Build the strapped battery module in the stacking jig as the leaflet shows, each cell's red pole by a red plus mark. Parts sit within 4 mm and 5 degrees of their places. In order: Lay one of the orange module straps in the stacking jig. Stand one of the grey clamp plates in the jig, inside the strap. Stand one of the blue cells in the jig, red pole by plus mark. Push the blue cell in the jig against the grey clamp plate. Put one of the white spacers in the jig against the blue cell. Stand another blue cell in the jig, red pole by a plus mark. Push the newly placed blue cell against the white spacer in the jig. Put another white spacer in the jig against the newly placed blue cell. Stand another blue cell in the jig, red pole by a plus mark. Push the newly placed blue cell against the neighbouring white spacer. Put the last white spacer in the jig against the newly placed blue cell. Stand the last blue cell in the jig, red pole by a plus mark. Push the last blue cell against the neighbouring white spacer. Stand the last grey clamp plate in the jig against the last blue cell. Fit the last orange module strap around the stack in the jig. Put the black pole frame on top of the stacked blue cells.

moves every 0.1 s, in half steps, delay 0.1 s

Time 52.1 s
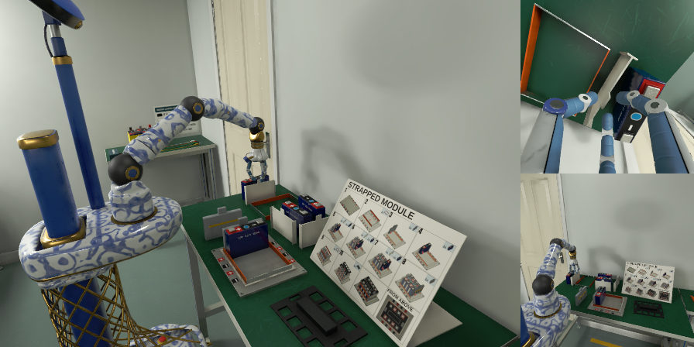C520 R488637614500600500458500591033t500476647i521512647m479512647e428544567

hold
Rt500504500i497498500m503498500
Rt500505500i495497500m504497500
Rt500505500m504497500
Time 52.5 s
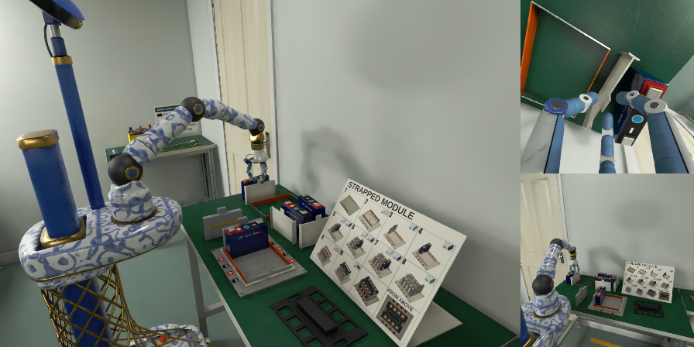C520 R488637614500600500458500591029t500478647i520511647m480512647e428544567

Rt500505500i495497500m505497500
Rt500505500i495497500m505498500
Rt500505500i495497500m505498500
Rt500505500i495497500m505497500
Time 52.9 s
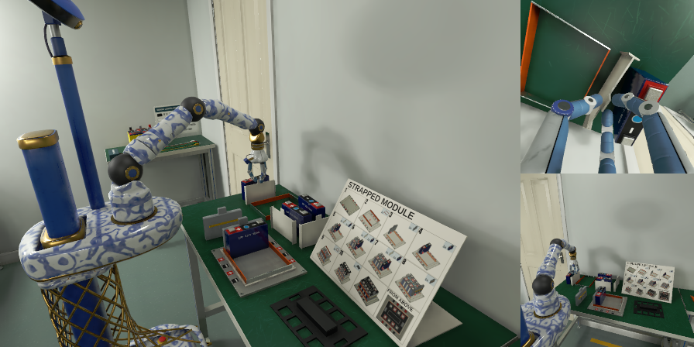C520 R488637614500600500458500591016t500484647i514508647m486508647e428544567

Rt500505500i495497500m505497500
Rt500505500i495497500m505497500
Rt500505500i494497500m505497500
Rt500500499i498499499m505497499
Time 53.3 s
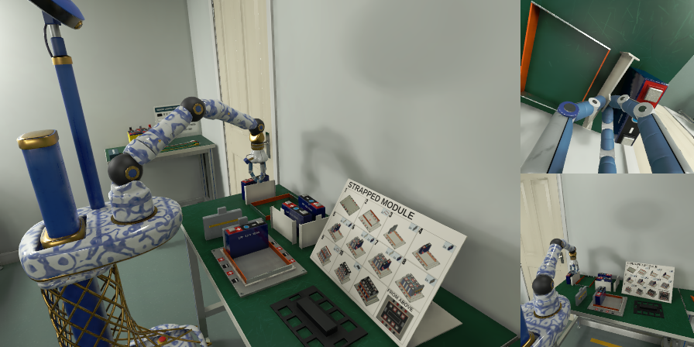C520 R488637614500600500458500591005t500489648i508506648m491506648e428544567

Rt500503499i497497498m503498499
Rt500514492i484489488m515490489
Rt500525485i472483477m526484478
Rt500530479i467480468m532480468
hold
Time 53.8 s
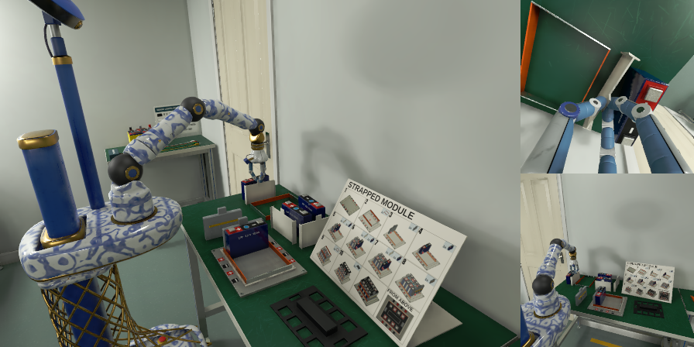C520 R488637614500600500458500591000t500491646i505504646m494504646e428544567

Rt500528480
hold
hold
R500482498
R497464496
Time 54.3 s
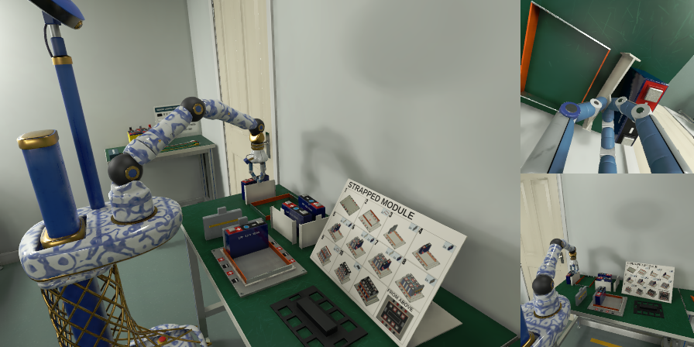C520 R488636614500600500458500591000t500492646i505504646m495504646e428544567

R495436481
R492414463
R486414437e467430461
R481428420
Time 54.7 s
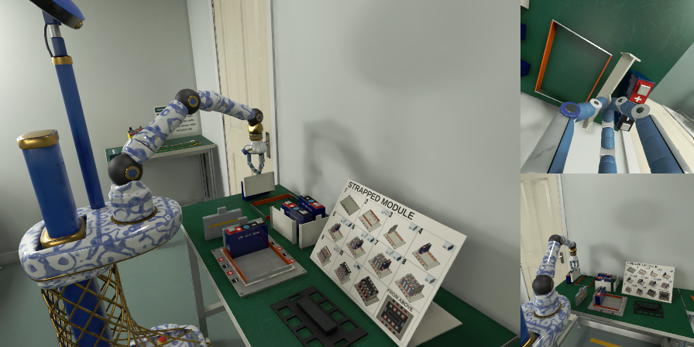C520 R487623609500600500458500591000t500492646i505504646m495504646e425536563

R479448406
R477462398498498502500
R477470394
R475470395
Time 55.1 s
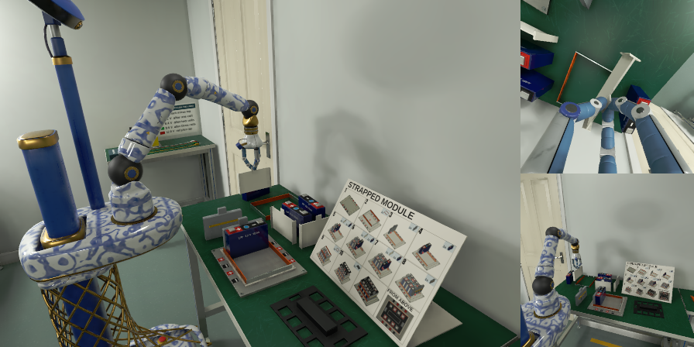C520 R482613589500600500458500591000t500492646i505504646m495504646e418522552

R475470393
R476470392498500500500
R477472394
R477472394
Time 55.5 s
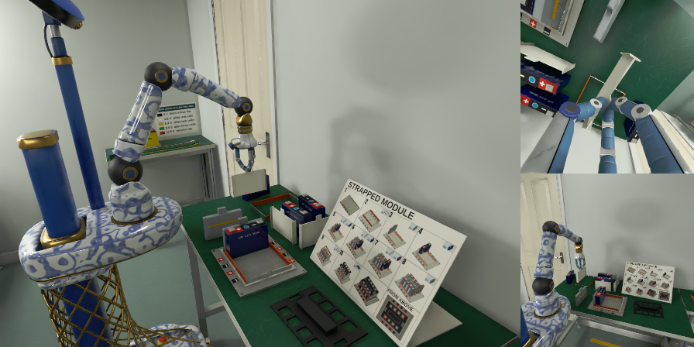C520 R477607567501600500457501590000t500492646i505504646m495504646e409512539

R477470394
R477470394498498502500
R481472394
R488476390
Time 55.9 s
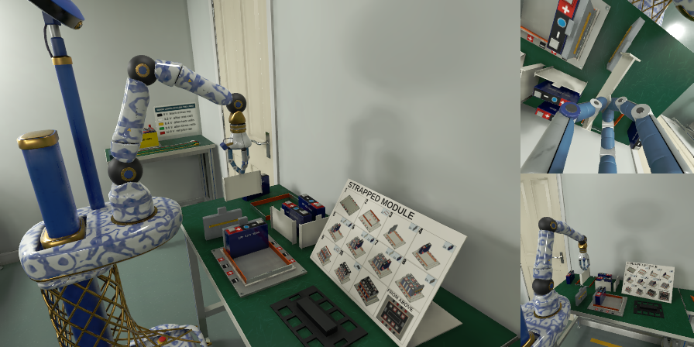C520 R472600542500600500457501590000t500492646i505504646m495504646e399505526

R496478389
R504480390
R513484391
R521488391
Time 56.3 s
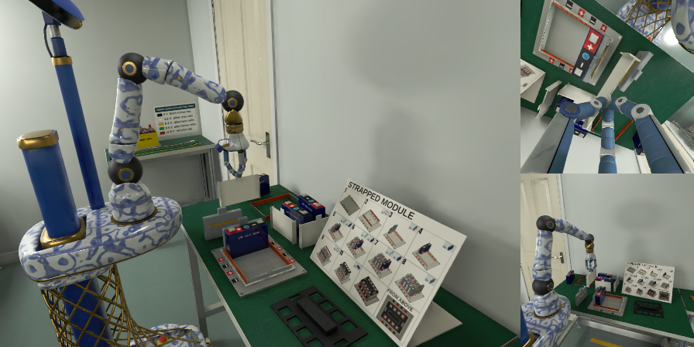C520 R472596519500600499456501590000t500492646i505504646m495504646e396504520

R529498394
R535512401
R534542420498498498500
R527566443
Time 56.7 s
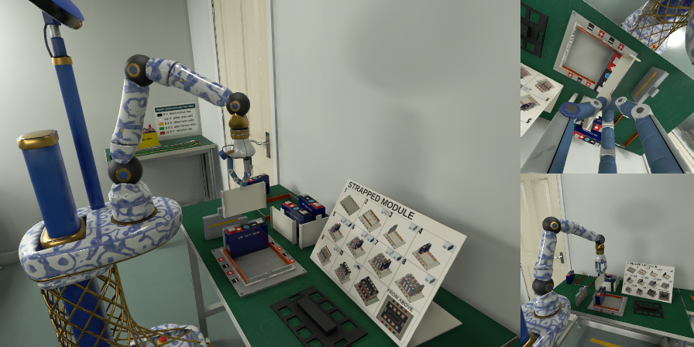C520 R479599499500600499456501590000t500492646i505504646m495504646e405506517

R515580469e552522506
R504584489
R500586502
R498582502
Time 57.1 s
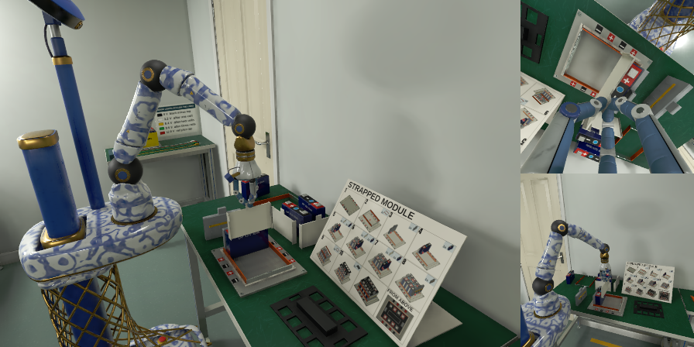C520 R481614495500600498456502590000t500492646i505504646m495504646e413510518

R500566500
R500544502
R498522500
hold
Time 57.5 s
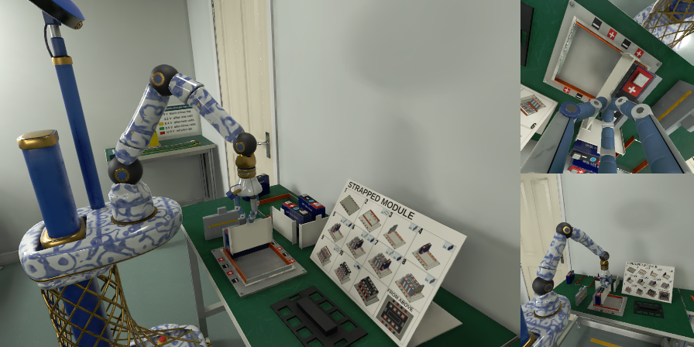C520 R481627495500600498456502590000t500492646i505504646m495504646e420514518

hold
hold
R506500511495500509500
R509504521493500517500
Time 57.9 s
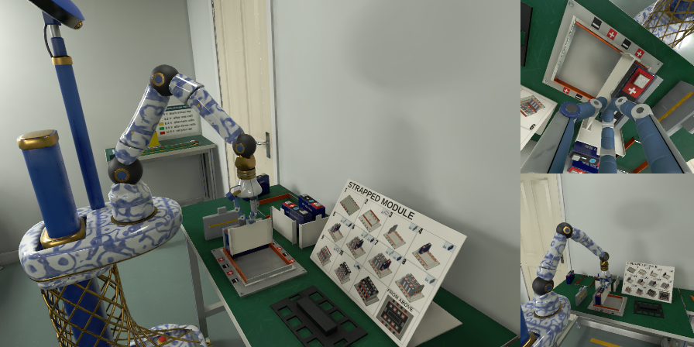C520 R481627495499600497456502590000t500492646i505504646m495504646e421514519

R509512519494500515500
R503518508
R505512503
R509506505
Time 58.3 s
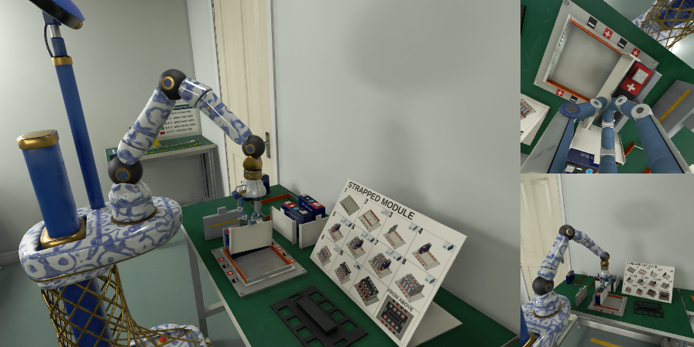C520 R482630498492600495456501590000t500492646i505504646m495504646e425517521

R505506503501500496500
R496512499503500493500
R489514494505500491500
R487514494505500491500
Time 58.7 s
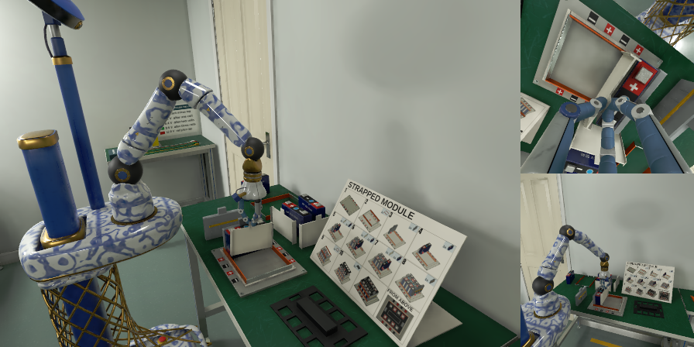C520 R482632498496600496456501590000t500492646i505504646m495504646e426517520

R487510496503500491500
R490506502503500493500
R491504508
R492502511
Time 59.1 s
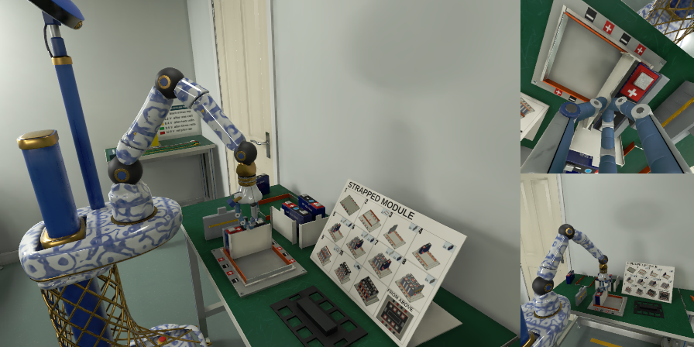C520 R480634498500600498456501590000t500492646i505504646m495504646e423516519

R495502509
R498504502
R500504500
R500502500
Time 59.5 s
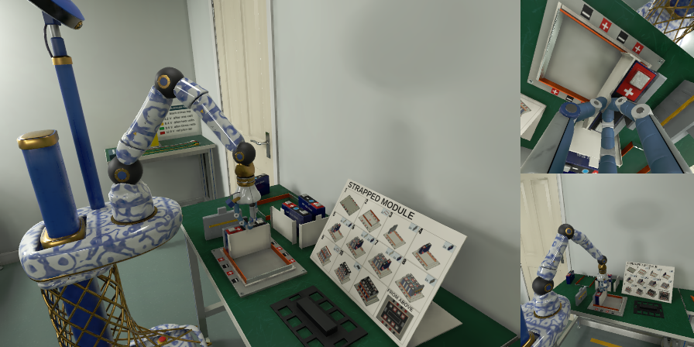C520 R479635499500600498456501590000t500492646i505504646m495504646e423516519

hold
hold
Rt500521486i475484478m525485479
Rt500508496i490494494m509494494
Rt500499500i501500500m499500500
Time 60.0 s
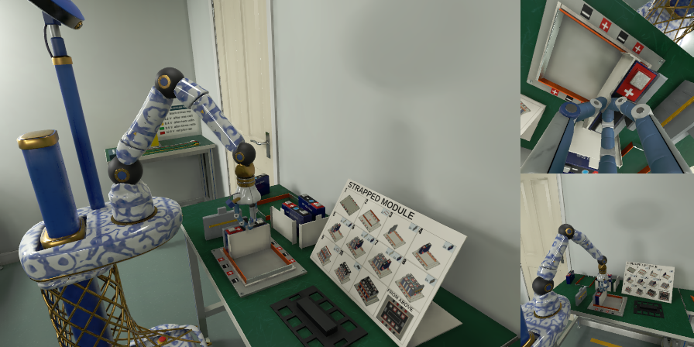C520 R479635499500600498456501590000t500492646i505505646m495504646e424516519

Rt500499500i501500500m499500500
Rt500499499i501500499m499500499
Rt500499499i501501499m499501499
Rt500495500i506503500m495502500
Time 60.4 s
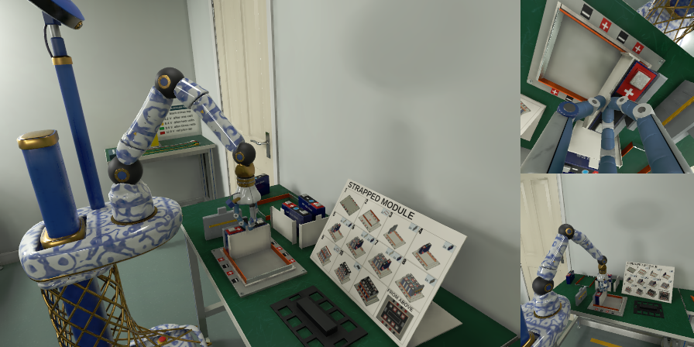C520 R479635499500600498456501590004t500489647i507506646m492506646e424516519

Rt500488500i511505501m490505501
Rt500488500i512506501m488506501
Rt500493500i509504500
hold
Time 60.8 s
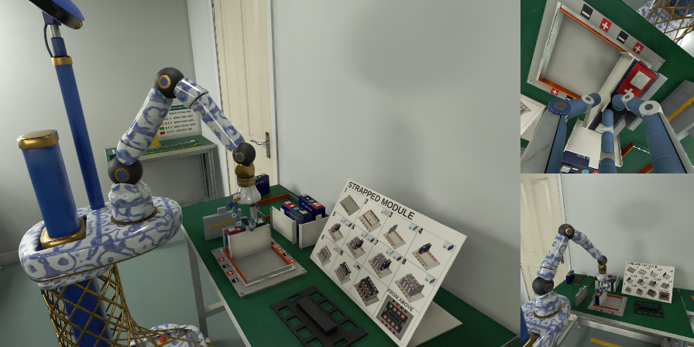C520 R479635499500600498456501590023t500478646i516510647m484510646e423516519

hold
Rm499500500
hold
hold
R500484500
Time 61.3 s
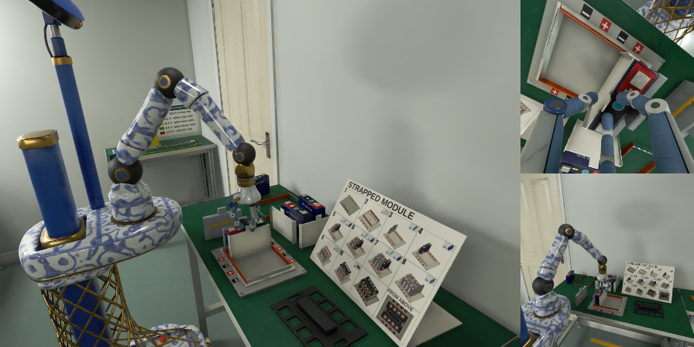C520 R479635499500600498456501590032t500476647i520512646m479512647e423516519

R500464502500502500500t500497500i503501500m497501500
R501438508500506500500t500492500i508504500m493504500
R505422519500512500500t500487500i512507500m488507500
R513432542500524500500t500484500i515508500m485509500
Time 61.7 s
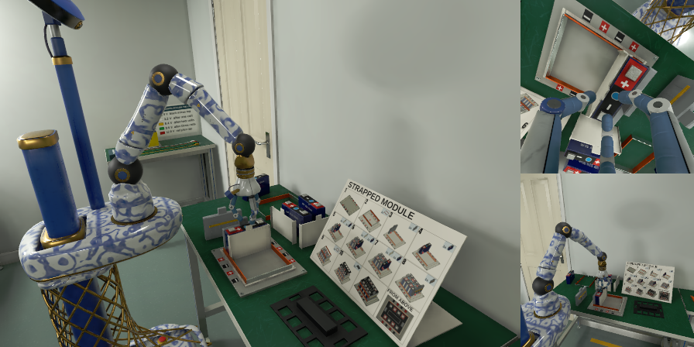C520 R480623501500600498460502592047t500468647i527516646m473515647e417512520

R519456566500536500500t500487500i512507500m488507500
R526480587500548500500e501506546
R528494599500558500500
R529500607500562500500
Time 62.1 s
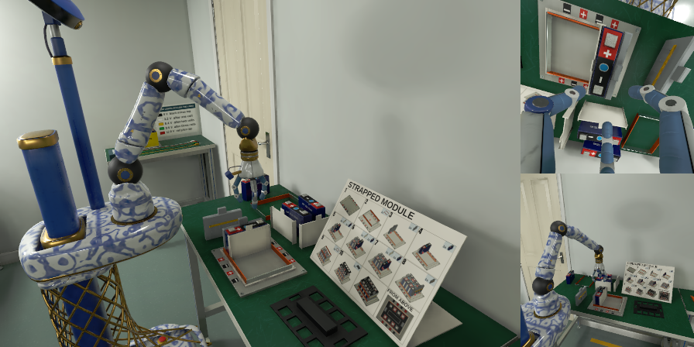C520 R484618515500600498486502599072t500456647i538522646m462522647e415511525

R529500607500562500500
R529500607502560498500
R530500609502562498500
R529500607502562498500
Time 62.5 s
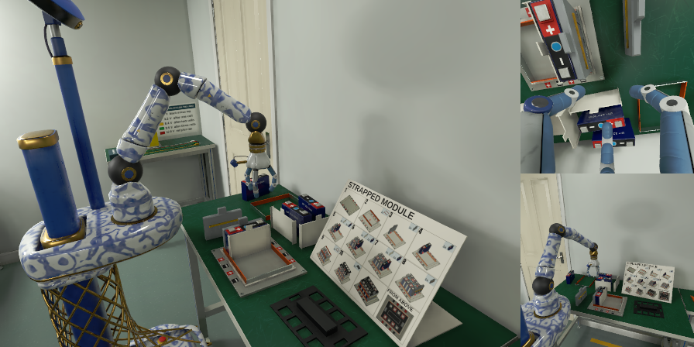C520 R491617540500600499535501594073t500455647i539522646m461522647e419517540

R529502607502562500500
R525502607502564500500
R520504608500568498500e507542566
R512506612500570498500e501542567
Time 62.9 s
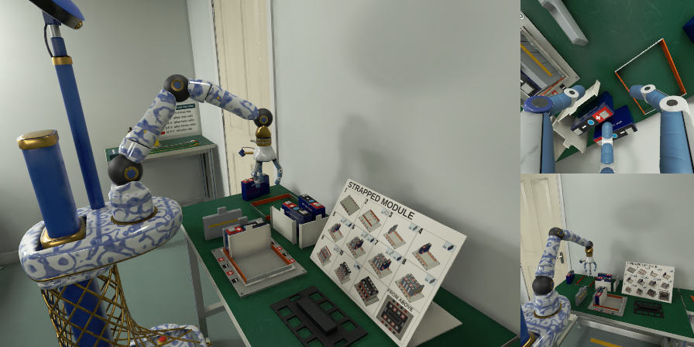C520 R496618560499600499569501572074t500455647i539522646m461522647e421523549

R504510613502572498500e498542563
R495512608502576498500
R489514607502578498500
R481518608502578498500
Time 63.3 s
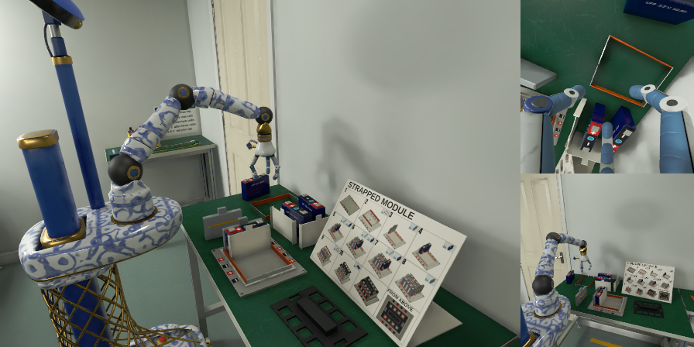C520 R495620586500600499598500520074t500455647i539522646m461522647e421534566

R475520607502580498500
R470520604502580498500
R470520602502578500500
R474520600502576500500
